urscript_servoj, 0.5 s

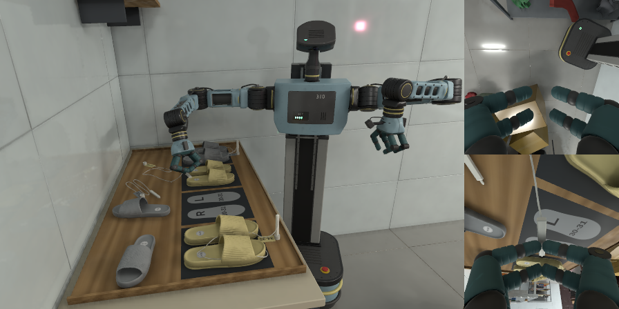R joints 92 92 -95 98 -75 67 52, 468 -448 111, 33 28 -90, -65 76 0, 0, tips 19 -8 109, 19 9 110, -19 6 108, -19 -6 108. L joints 114 65 -98 120 -75 97 -105, 398 245 200, -1 0 -100, -94 -34 0, 23, tips 19 19 109, 19 -19 109, -19 -19 109, -19 19 109. Torso joints 636. Base. Camera 1460 -74 599, -91 -19 -37, -19 98 -3
servoj([1.6122, 1.6054, -1.6527, 1.7034, -1.3072, 1.1694, 0.9051]) # right
rq_move(254) # right
set_thumb([0.019, -0.008, 0.109]) # right
set_index([0.019, 0.009, 0.110]) # right
set_middle([-0.019, 0.006, 0.108]) # right
set_ring([-0.019, -0.006, 0.108]) # right
servoj([1.9868, 1.1414, -1.7128, 2.0876, -1.3027, 1.6952, -1.8398]) # left
rq_move(203) # left
set_thumb([0.019, 0.019, 0.109]) # left
set_index([0.019, -0.019, 0.109]) # left
set_middle([-0.019, -0.019, 0.109]) # left
set_ring([-0.019, 0.019, 0.109]) # left
set_torso([0.636])
set_base([0.000, 0.000, 0.0000])

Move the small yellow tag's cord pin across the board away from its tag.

servoj([1.4384, 1.4852, -1.7506, 1.6013, -1.2363, 0.9307, 0.7170]) # right
rq_move(255) # right
set_thumb([0.019, -0.006, 0.107]) # right
set_index([0.019, 0.004, 0.106]) # right
set_middle([-0.019, 0.004, 0.107]) # right
set_ring([-0.019, -0.004, 0.107]) # right
servoj([1.9870, 1.1429, -1.7126, 2.0884, -1.3016, 1.6956, -1.8400]) # left
rq_move(202) # left
set_index([0.019, -0.020, 0.110]) # left
set_middle([-0.019, -0.018, 0.109]) # left
set_ring([-0.019, 0.018, 0.109]) # left
set_base([0.000, 0.000, -0.0001])
